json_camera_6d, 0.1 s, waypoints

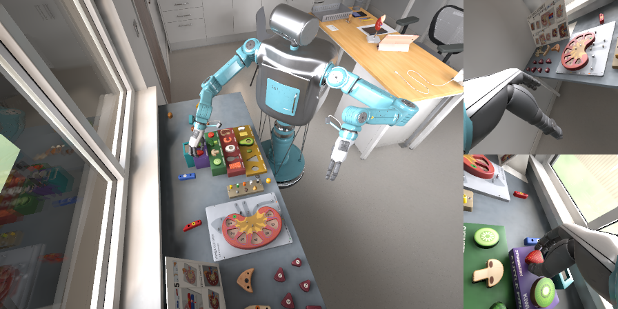R -172 -14 1185, 4 61 79, -57 66 -49, 31, tips 15 23 125, 24 69 126, 6 70 125. L 413 48 940, 3 61 79, 37 -74 56, 96, tips 15 12 123, 21 -106 124, 4 -106 125. Base. Camera 1032, -4 -61 -79
{"right": {"position": [-0.172, -0.014, 1.185], "rotation": [0.823, 0.432, -0.369, -0.567, 0.665, -0.486], "gripper": 0.031, "thumb": [0.015, 0.023, 0.125], "index": [0.024, 0.069, 0.126], "middle": [0.006, 0.070, 0.125]}, "left": {"position": [0.413, 0.048, 0.940], "rotation": [-0.930, -0.271, 0.249, 0.366, -0.744, 0.558], "gripper": 0.096, "thumb": [0.015, 0.012, 0.123], "index": [0.021, -0.106, 0.124], "middle": [0.004, -0.106, 0.125]}, "base": [0.000, 0.000, 0.000]}

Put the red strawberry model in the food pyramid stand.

{"right": {"position": [-0.172, -0.015, 1.184], "rotation": [0.823, 0.432, -0.369, -0.567, 0.665, -0.486], "gripper": 0.035, "thumb": [0.015, 0.022, 0.124], "index": [0.024, 0.072, 0.126], "middle": [0.006, 0.073, 0.125]}, "left": {"position": [0.413, 0.049, 0.941], "rotation": [-0.930, -0.271, 0.249, 0.366, -0.744, 0.558], "gripper": 0.096, "thumb": [0.015, 0.012, 0.123], "index": [0.021, -0.106, 0.124], "middle": [0.004, -0.106, 0.125]}, "base": [0.000, 0.000, 0.000]}
